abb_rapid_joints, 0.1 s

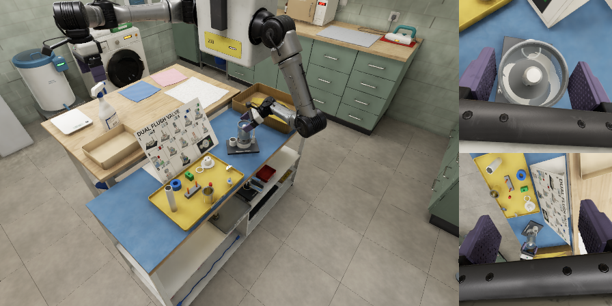R joints 92 28 -75 83 89 -102 -120, 596 -136 621, 4 3 -100, -8 -100 -4, 94. L joints 6 39 -120 114 -66 -68 -91, 9 81 169, 56 -54 -63, -70 -72 0, 86. Torso joints 612. Base. Camera 912 732 1012, -55 -46 -69, -64 77 0
T_ROB_R: MoveAbsJ [91.6,27.8,-75.4,83.2,88.8,-102.4,-120.2], vmax, fine, tool0;
T_ROB_R: g_MoveTo 94.0;
T_ROB_L: MoveAbsJ [6.1,39.1,-120.0,114.1,-66.1,-68.2,-90.7], vmax, fine, tool0;
T_ROB_L: g_MoveTo 85.8;
Set_torso [611.9];
Set_base [0.0,0.0,0.0];

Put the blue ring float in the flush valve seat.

T_ROB_R: MoveAbsJ [91.6,27.8,-75.4,83.1,88.8,-102.5,-120.3], vmax, fine, tool0;
T_ROB_L: MoveAbsJ [7.9,40.8,-120.8,121.6,-63.7,-70.2,-95.9], vmax, fine, tool0;
Set_base [-0.1,0.0,0.0];
